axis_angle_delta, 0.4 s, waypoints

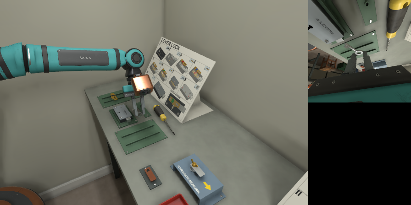R 689 -444 73, -34 -38 -86, 76 -65 -2, 21. Camera 189 -865 574, 68 47 -57, 56 -83 -2

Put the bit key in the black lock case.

position: -0.9 5.2 -1.8; rotation: -0.36 0.17 -0.92 10.5; gripper: 0.0
